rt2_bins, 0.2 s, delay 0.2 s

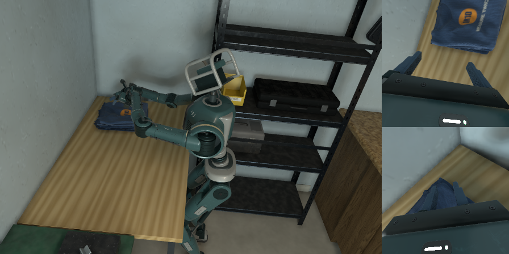R 700 -557 898, 74 -31 -60, -48 -87 -14, 36. L 543 -213 1043, 45 -44 -78, -89 -14 -44, 108. Base. Camera 136 1404 2025, -1 -83 -55, -99 -5 9

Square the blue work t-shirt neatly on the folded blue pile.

0 128 128 125 124 131 132 171 128 128 128 128 128 128 6 128 128 128
